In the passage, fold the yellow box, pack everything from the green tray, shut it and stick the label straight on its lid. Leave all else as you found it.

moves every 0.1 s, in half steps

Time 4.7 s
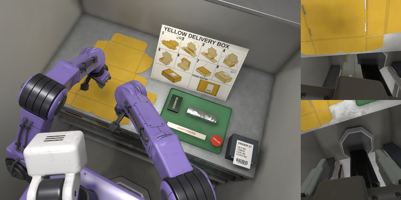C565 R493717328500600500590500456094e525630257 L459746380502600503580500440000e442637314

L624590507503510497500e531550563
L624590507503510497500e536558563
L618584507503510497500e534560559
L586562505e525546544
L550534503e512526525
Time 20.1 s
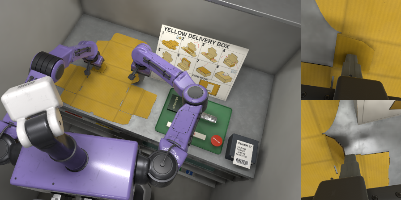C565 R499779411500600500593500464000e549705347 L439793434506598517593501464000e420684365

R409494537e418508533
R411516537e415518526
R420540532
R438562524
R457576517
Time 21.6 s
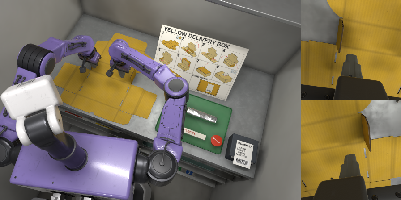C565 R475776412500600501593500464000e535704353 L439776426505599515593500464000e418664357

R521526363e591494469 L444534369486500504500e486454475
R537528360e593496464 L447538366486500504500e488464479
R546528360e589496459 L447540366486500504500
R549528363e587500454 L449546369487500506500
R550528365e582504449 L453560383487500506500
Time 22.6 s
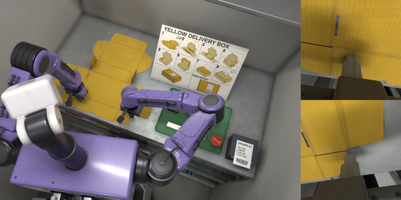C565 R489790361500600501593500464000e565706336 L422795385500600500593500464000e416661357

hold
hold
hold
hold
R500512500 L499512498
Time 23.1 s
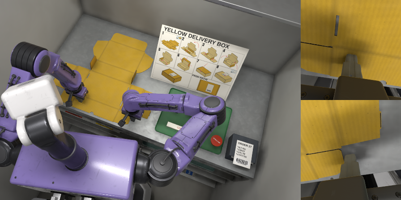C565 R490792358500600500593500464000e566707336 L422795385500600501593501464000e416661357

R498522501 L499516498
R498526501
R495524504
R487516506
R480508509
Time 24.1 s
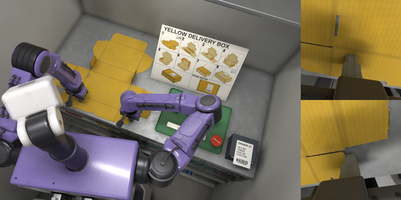C565 R488795359501600500594499465000e562709338 L422795385499600501593501464000e416661357

R492470506
R486460509
R481450511
R467442515
R455440521e473472523
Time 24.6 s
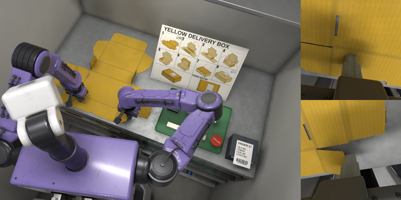C565 R486786360501600499594499465000e562704339 L422795385499600501593501464000e416661357

R439444526e460474532
R426454532e447482538
R415472535e430492543
R409492537e419504544
R410514535e419516539
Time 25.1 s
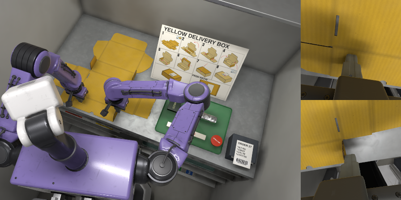C565 R471779366501600500594499465000e551701347 L422795385500600501593501464000e416661357

R419538531e418530533
R437560525e433544522
R456574518e449550513 L496512500
R476578511e469550503 L484484503
R491572504 L467458509
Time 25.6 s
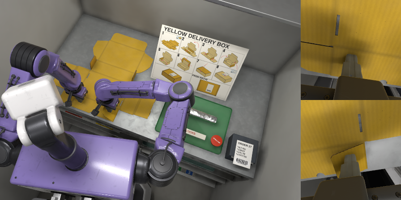C565 R461791370500600500594499465000e538708351 L421794385500600500593500464000e416661357

R500550500 L438450522
L413460531
L396480537
L388496543
L390516544
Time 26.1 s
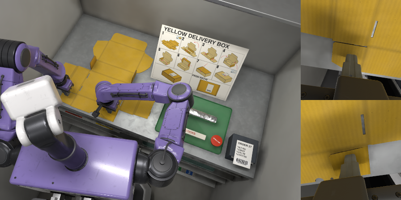C565 R460794370499600501594501465000e538711351 L403788392500600500593500464000e403656357

L399530538
L427538527
L458536515
L485530507
L498524501
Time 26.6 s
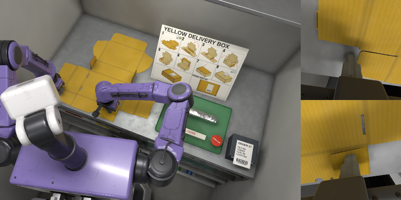C565 R460794370499600501594501465000e538711351 L392794396500600500593500464000e393663362

L510514498500500500500
L517508494
L518502496
hold
L509496500
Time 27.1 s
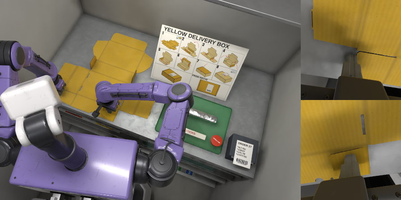C565 R460794370500600501594501465000e538711351 L393795395499600500593501464000e395663362

L509488500
L511478499
L513470499
L516460497
L522452494
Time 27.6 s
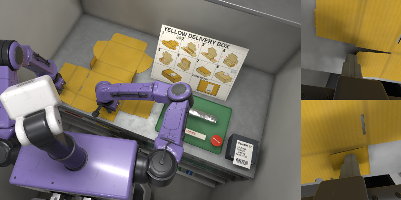C565 R460794370500600501593501464000e538711351 L394790395499600500593501464000e396660360

L533444489
L548440485
L562446478
L576456474
L587474469
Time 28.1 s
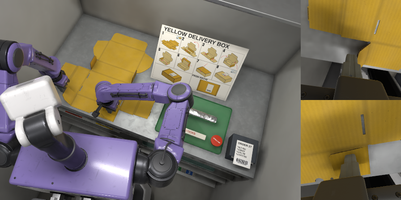C565 R461794370500600501593501464000e538711351 L404779391499600500593501464000e401651353

L591492467
L587516469
L579538470
L561562479
L543574484
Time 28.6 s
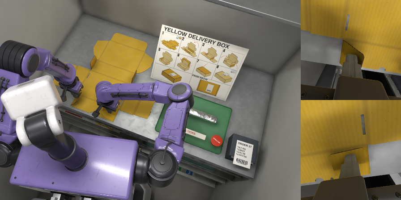C565 R461794370499600501593501464000e538711351 L419785386499600500593501464000e412652352

L523576492
R502508499 L510562498
R498474501 L504508498
R494432501e503460505 L508446498
R488390503e499440507 L514396496
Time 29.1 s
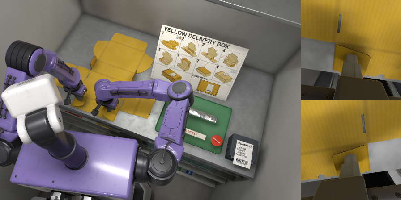C565 R460788370500600500594500465000e538709351 L422788385500600500593500464000e415657354

R485376496e503432505 L522382494
R484404461e502440504 L553414504498508490500
R485448425e499460503 L589460521494516478500
R495492403e503482501 L617496534493520470500
R507526404e510504498 L628514540493524466500e480528533
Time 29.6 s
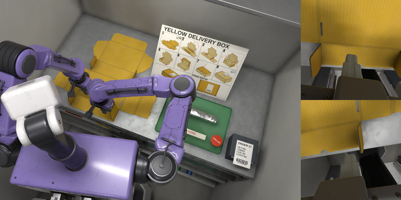C565 R457775360500600501594500465000e538699352 L436776388510599497590490457000e412649348

R526558428e521528493 L636518541493524466500e478558557
R539578456e530544488 L637518538494524463500e477568561
R536566477 L634524537492524464500
R522542490 L624538535494524463500
L594566527494524463500
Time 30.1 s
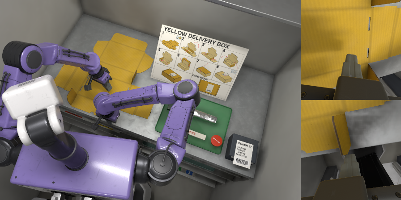C565 R463786352500600500594500465000e542704350 L462781395532594489576467444000e409662360

R502506499 L558590515495524465500
L525586506496516473500
L509564500
L502536499
L502518499501502497500
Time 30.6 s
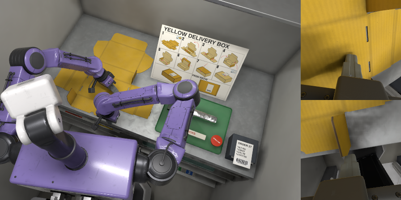C565 R463786352500600500594500465000e543705350 L467793396544588483566456439000e404680368

hold
hold
hold
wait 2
R506500508 L500512500
R509500514 L500518500
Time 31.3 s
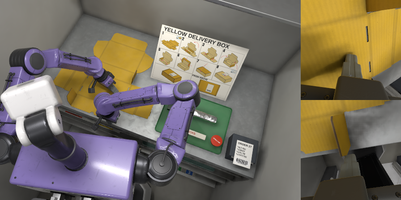C565 R463786352500600500594500465000e543705350 L467794396544588483565456438000e403681368

R509492520 L500520500
R508484523
R510474526
R513468534e515482495
R516464543e519484493
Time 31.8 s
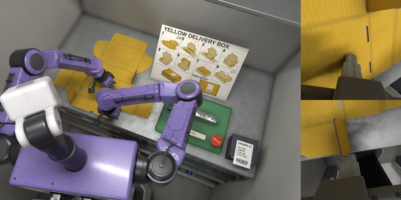C565 R465782356500600500594500465000e545702349 L467794396544588483565456438000e403682368

R518462553500502500500
R522466562
R526472570
R528482575e515492493
R530494579e513500494
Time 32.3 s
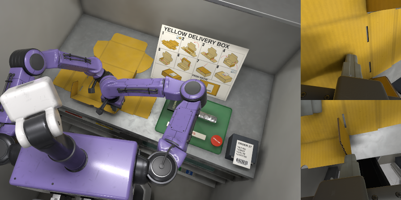C565 R469776367500600499593500464000e548699348 L467794396544588483565456438000e403682368

R528504575e507508497
R526514572e504514498
R522520562e504516498
R520524553e499518498
R512522536
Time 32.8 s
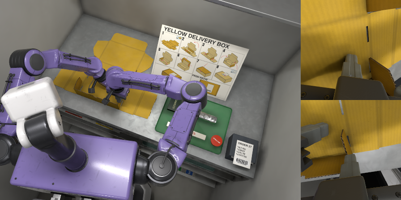C565 R473778378500600499593500464000e549701348 L467794396544588483565456438000e403682368

R510514526
R513482534504500498500
R522452554509500496500e506474499
R533448586511500495500e504476500
R541462609514500496500e497486503
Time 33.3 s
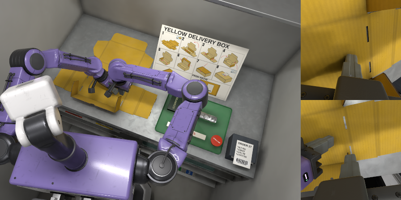C565 R477772388501600503593500464000e549699348 L467794396544588483565456438000e403682368

R546482624512500497500e485504507
R549496631513500494500e480510509 Le503508501
R551504635513500494500e474516510
R552506637513500494500e463518515
R553514634514500496500e456522518
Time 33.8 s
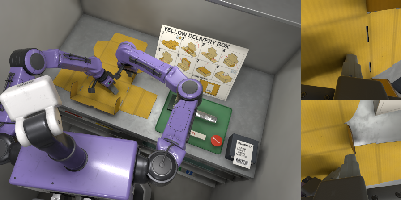C565 R487771413505599511593500464000e545701350 L467794396544588483565456438000e403682368

R550524629514500496500e452530515
R542556606514500496500
R534584579513500494500
R523586549
R513568529
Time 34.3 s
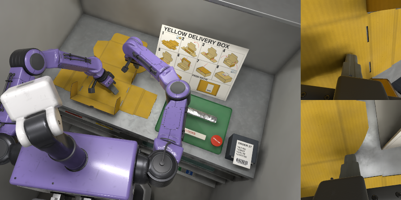C565 R494782430508598518593499464000e535708352 L467794396544588483565456439000e403682368

R508542516
hold
hold
hold
hold
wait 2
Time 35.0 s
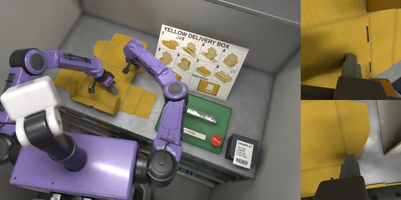C565 R495786431508598519593500464000e533710352 L467794396544588483565456438000e403682368

hold
R501506506
hold
hold
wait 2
R497502495
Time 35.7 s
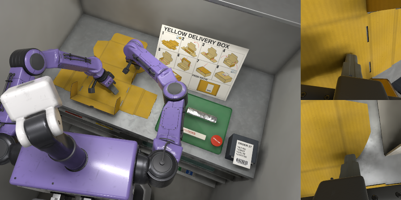C565 R495786431508598519593500464000e533710352 L467794396544588483565456438000e403682368

R494502487
R493494481e523496494
R492484477501500502500
R489474476
R490468474
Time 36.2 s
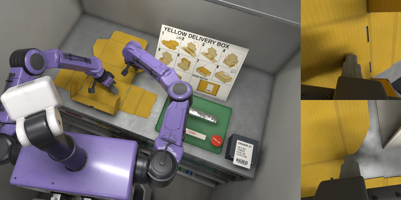C565 R493783427507598520593500464000e537709351 L467794396544588483565456438000e403682368

R486464465
R482462456
R477468445e533476489
R473476437e527482492
R473488431e528486489
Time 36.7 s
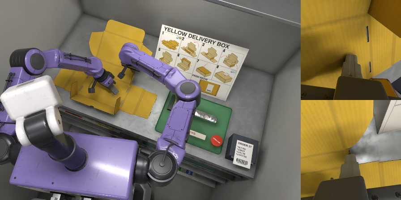C565 R490775418508597521593501464000e543703350 L467794396544588483565456439000e403682368

R472498429e523490492
R474510433
R476518438
R481524449
R485528458496500500500
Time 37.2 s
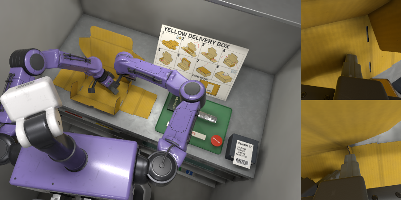C565 R485775407507598521593501464000e547701348 L467794396544588483565456438000e403682368

R489532472
R494534483 L497514499501502502500
R497530495 L483502501504514505500
R501526502 L465486505510528507500
L447472509514540511500
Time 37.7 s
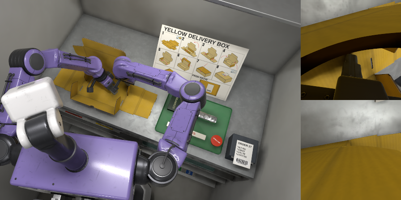C565 R484778402507598519593500464000e547701348 L464793396541590483561459432000e403681368

L438460513514544511500
L440452514515546513500
L442452513515546513540
L443452515517546512540
L441452516517546512540
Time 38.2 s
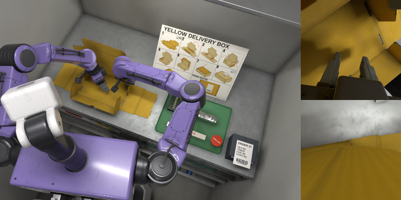C565 R484778402507598519593500464000e547701348 L452783398528594483539472412052e400671365

L441452516515546513540
L441452516515546513534
L441452516515546513500
L439454515514546511500
L435458512514546511500
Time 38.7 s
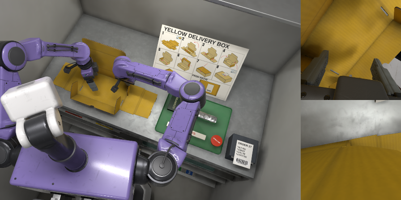C565 R483778402507598519593500464000e547701348 L440773400515598487511485402086e397662361

L433466507514546511500
L429476500515546513500
L427484494517546512500
L425494490517546512500
L427504490514544511500
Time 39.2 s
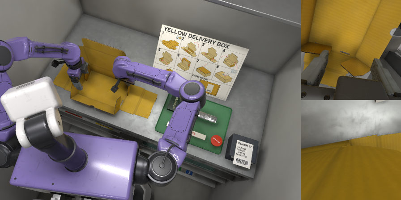C565 R483778402507598519593500464000e547701348 L426768399505600495480496402086e391654355

L431532490511538510500
L445556495509530509500
L464554503
L486536517503510503500
L503516530
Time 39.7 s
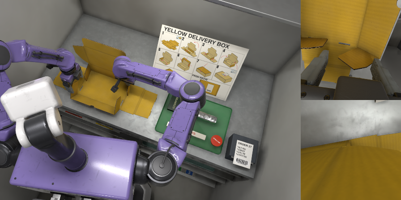C565 R483778402507598519593500464000e547701348 L418776399500600500464500407086e389655356

L512508541
L517504547
L519508551
L520512553
L521518554
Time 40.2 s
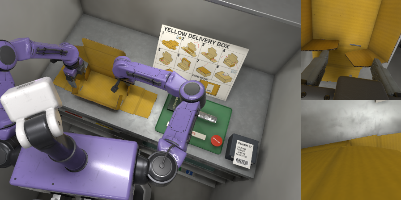C565 R483778402507598519593500464000e547701348 L421775407499600499464499407086e391659359

L519522551
L516526545
L512528532
R506516504e504512498 L507528519
R524498491496500502500e526502486
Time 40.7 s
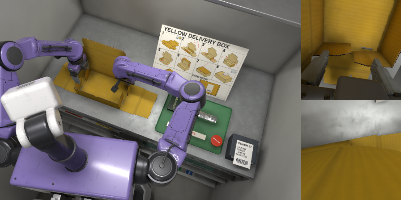C565 R484778402507598519593500464000e547701348 L423778413499600500464499407085e393665362

R549480473493500503500e552490474
R575484452488500503500e578486455
R593498439486500504500e589492444
R602514431485500505500e595506430
R607528426485500505500
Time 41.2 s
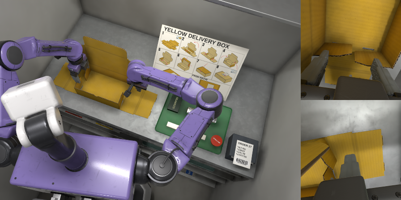C565 R499777391504599512593500464000e561701340 L423778414500600501464501407085e393664362

R609534426485500505500
R606540429485500505500
R591562438483500506500e558524429
R570582450485500505500
R543572469488500503500
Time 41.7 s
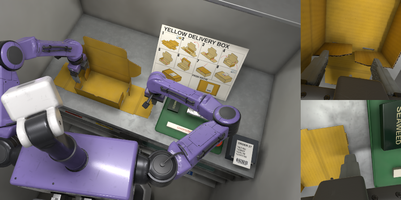C565 R517788378500600502593501464000e575704325 L423778414500600501464501407085e393664362

hold
hold
R503506501
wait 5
R498500505
hold
hold
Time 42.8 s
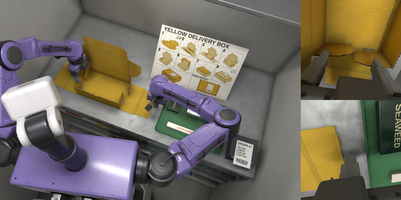C565 R519791377500600500593500464000e576706324 L423778414500600501464501407085e393664362

hold
R499516503
R500528504
R499532503
R495526504
